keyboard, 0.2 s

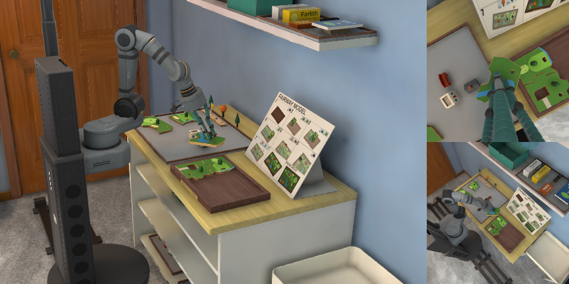R -15 865 2107, 40 91 8, 60 -19 -78, 18. Base. Camera 975, 0 39 92, 100 0 0

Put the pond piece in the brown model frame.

> d4 s53 e8 x6
